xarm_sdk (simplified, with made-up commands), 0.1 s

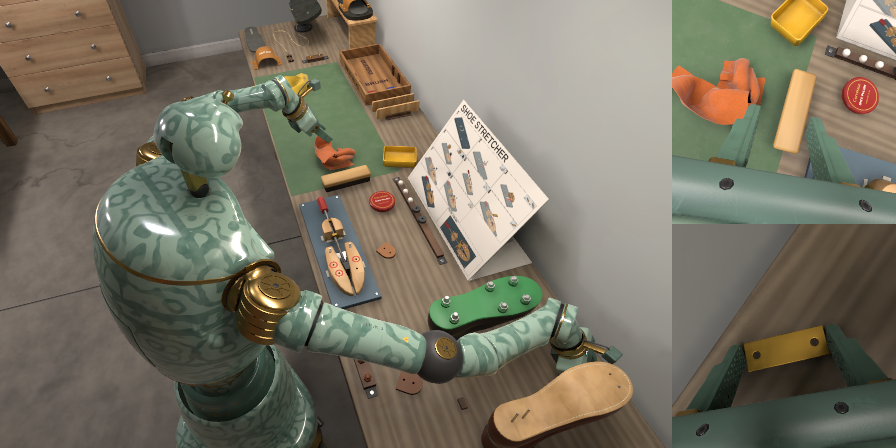R 619 -665 16, 24 -54 -81, -92 -40 0, 77. L 570 239 192, 56 -15 -81, -26 -97 0, 45. Base. Camera -30 -658 1015, 37 54 -75, 79 -61 -4
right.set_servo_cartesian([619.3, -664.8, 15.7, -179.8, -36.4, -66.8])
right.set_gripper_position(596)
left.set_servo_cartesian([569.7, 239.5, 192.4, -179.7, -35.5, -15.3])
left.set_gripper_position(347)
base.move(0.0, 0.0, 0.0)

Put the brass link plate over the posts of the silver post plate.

right.set_servo_cartesian([618.9, -665.3, 22.0, -179.3, -36.2, -67.1])
right.set_gripper_position(520)
left.set_servo_cartesian([570.0, 239.1, 192.4, -179.7, -35.5, -15.3])
base.move(0.1, -0.1, 0.0)
